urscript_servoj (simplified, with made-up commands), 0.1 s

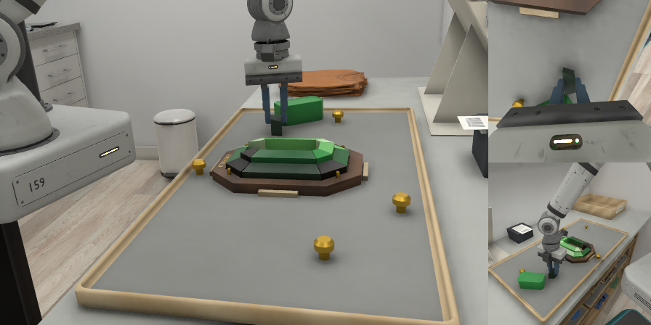R joints -54 35 111 0 33 116, 354 404 51, 0 0 -100, -88 -47 -1, 21. Torso joints 505. Camera 832 -497 340, -50 79 -35, 86 51 -7
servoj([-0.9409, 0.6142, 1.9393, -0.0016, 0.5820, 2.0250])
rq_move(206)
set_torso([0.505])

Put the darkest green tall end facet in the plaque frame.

servoj([-0.9409, 0.6087, 1.9389, -0.0017, 0.5878, 2.0251])
rq_move(255)
